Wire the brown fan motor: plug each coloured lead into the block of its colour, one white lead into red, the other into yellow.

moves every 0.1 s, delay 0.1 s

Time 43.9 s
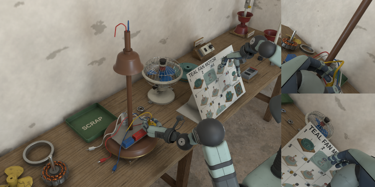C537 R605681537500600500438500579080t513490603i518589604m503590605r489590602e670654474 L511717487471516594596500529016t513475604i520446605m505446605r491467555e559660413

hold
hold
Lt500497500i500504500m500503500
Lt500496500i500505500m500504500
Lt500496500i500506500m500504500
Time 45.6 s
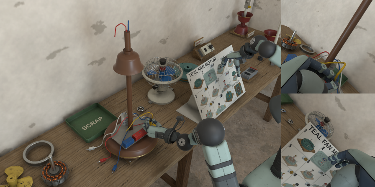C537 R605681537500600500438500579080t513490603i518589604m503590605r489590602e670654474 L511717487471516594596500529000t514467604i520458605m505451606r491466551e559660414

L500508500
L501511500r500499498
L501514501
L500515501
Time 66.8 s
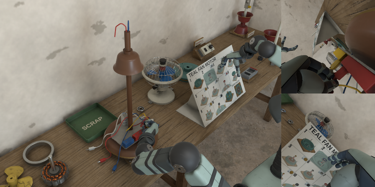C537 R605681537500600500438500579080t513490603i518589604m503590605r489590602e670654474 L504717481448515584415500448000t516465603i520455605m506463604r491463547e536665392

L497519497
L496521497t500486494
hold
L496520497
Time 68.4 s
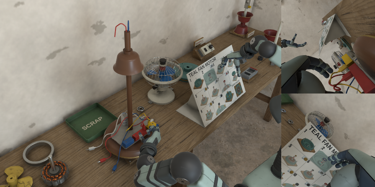C537 R605681537500600500438500579080t513490603i518589604m503590605r489590602e670654474 L504718465451523584417518447040t513487605i520435605m505435605r492466556e534666376

L458504472498497478500
L452504477495495478500
L451505486492492478500
L452505494490490478500
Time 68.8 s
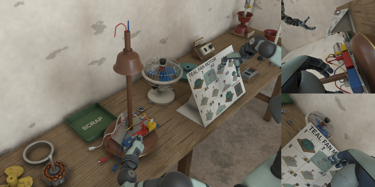C537 R604680536500600501438500579080t513490603i518589604m503590605r489590602e670654474 L485721452457542580431542441039t513486605i520435605m506435605r492466556e527674369

L456505502489488479500
L461507507488486480500
L467509510487485480500
L473510512487484480500
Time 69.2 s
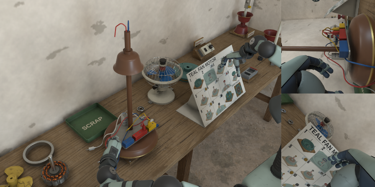C537 R604680536500600501438500579080t513490603i518589604m503590605r489590602e670654474 L466725452462567563460549423039t513486605i520435605m506435605r492466556e523678374

L478511513487483481500
L482513512487482482500
L487514511487482483500
L490515509488481483500
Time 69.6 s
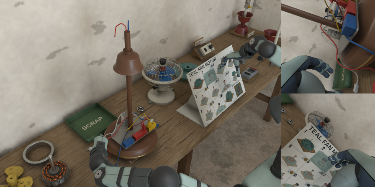C537 R604681537500600501438500579080t513490603i518589604m503590605r489590602e670654474 L456732457471588539496539408039t513486605i520435605m506435605r492466556e522678384

L493516507488481483500
L495517506488481483500
L496519505489481484500
L498520503490482486500
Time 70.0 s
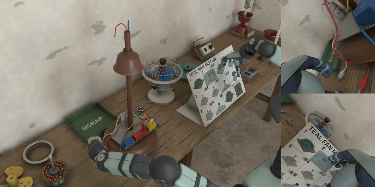C537 R605680536500600501438500579080t513490603i518589604m503590605r489590602e670654474 L453740459489598516531519407039t513486605i520435605m506435605r492466556e523679394

L499518501492486489500
L500516501493489491500
L501512501496493494500
L501508500498496497500
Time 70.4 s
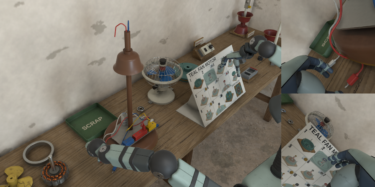C537 R604681537500600501438500579080t513490603i518589604m503590605r489590602e670654474 L453748460503600504551502414039t513486605i520435605m506435605r492466556e522682400

L501504499
hold
hold
L503502501500501501500t500498500i500502500m500502500
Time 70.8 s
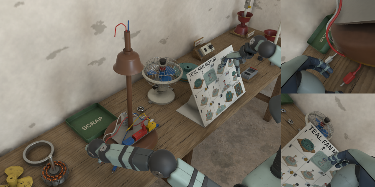C537 R605680536500600501438500579080t513490603i518589604m503590605r489590602e670654474 L453750460505600503553500415039t513486605i520435605m506435605r492466556e522683400

L506505503499502502500t500494500i500505500m500505500
L509508505498503503500i500505500m500505500
L510510507499503502500t500495500i500505500m500505500
L509511506500502501500t500496500i500505500m500505500
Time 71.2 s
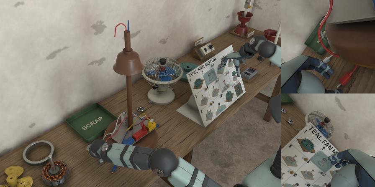C537 R605681537500600501438500579080t513490603i518589604m503590605r489590602e670654474 L455753461502600501550500414029t513481605i520440605m505439605r492466556e523682403

L507510503t500496500i500505500m500505500
L505507501t500496500i500505500m500505500
L503504501t500495500i500505500m500505500
Li500505500m500505500
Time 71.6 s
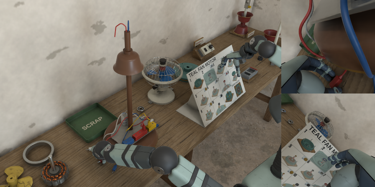C537 R605681537500600500438500579080t513490603i518589604m503590605r489590602e670654474 L457757463502600501549500413019t513477605i520445605m505445605r492466556e523682404

Lt500495500i500506500m500505500
Lt500495500i500506500m500506500
L501501499t500494500i500506500m500506500
Lt500499500i500505500m500506500
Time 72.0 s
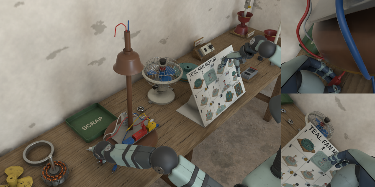C537 R605680536500600501438500579080t513490603i518589604m503590605r489590602e670654474 L457757463502600501549500413010t513474605i520451606m506451606r492466556e523683404

L501501499t500493498i499503499m500502499
Lt501486495i498506497m499505497r500500498
Lt502479492i498507496m499506495
L501501499m499507496r500500497
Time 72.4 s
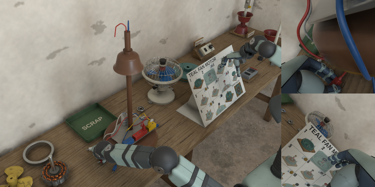C537 R605681537500600500438500579080t513490603i518589604m503590605r489590602e670654474 L458757463502600501549500413008t513473605i520453606m505453606r492466555e523683404

Lt502481493i498510496m499509496
Lr500500498
Lm500509496r500500498
hold
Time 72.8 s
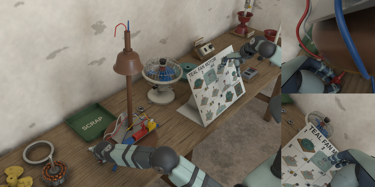C537 R605681537500600500438500579080t513490603i518589604m503590605r489590602e670654474 L458757463502600501549500413007t513472605i520453605m505453605r492466551e523683404

Lr500500498
L501499499500499500500
L501495499501498500500r500500498
L501490499503496500500
L501485499505492501500
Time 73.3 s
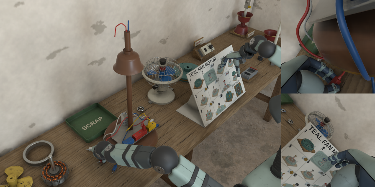C537 R604681537500600500438500579080t513490603i518589604m503590605r489590602e670654474 L457756463502600502551501414007t513472605i520453605m506453605r492466549e524681403

L502480498508487501500r500499498
L502477498511484501500
L502476497513481501500
L503477497514479501500
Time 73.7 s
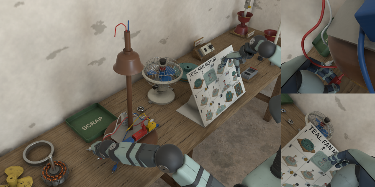C537 R605680536500600501438500579080t513490603i518589604m503590605r489590602e670654474 L457748463498599516568513428007t513472605i520453605m506453605r492465547e529673398

L505477497515479502500r500499500
L507476496516479503500
L508477495517480503500
L509477494518480503500
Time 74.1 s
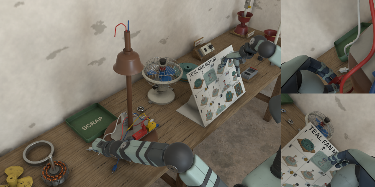C537 R605681537500600500438500579080t513490603i518589604m503590605r489590602e670654474 L459738462485592537586530459007t513472605i520453605m506453605r492464547e536665393

L510478493518481504500
L512477492519482504500
L515477491520484504500
L517478490520485504500e512492496
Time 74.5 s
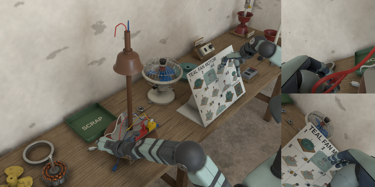C537 R605681537500600500438500579080t513490603i518589604m503590605r489590602e670654474 L463727460466577555590543495007t513472605i520453605m506453605r492464547e543660390

L519480490520487503500
L522482491520490503500
L524486492519492503500
L524489493517494502500
